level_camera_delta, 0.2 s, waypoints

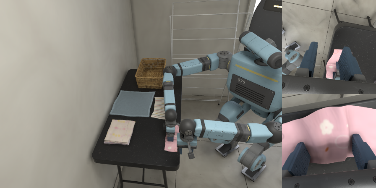R 105 1029 901, 0 100 0, -15 0 -99, 77. L 155 871 652, 0 100 0, -99 0 17, 41. Camera 1783, -5 60 80, 100 9 0

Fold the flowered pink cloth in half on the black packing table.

R500503500500500500490 L500500500
